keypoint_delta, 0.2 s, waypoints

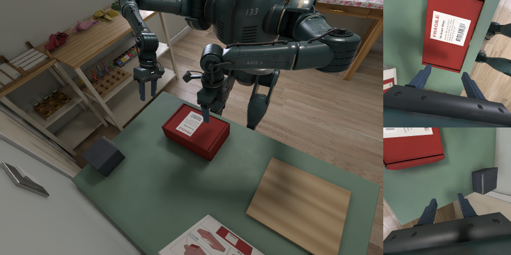R -258 536 585, -25 90 -35, -52 -43 -74, 50. L 5 520 449, -4 100 -5, 58 7 81, 73. Base. Camera 704, -11 80 59, 99 14 0

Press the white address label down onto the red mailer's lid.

R500500500500501500500501500 L548483483493503490497497498 B500500500
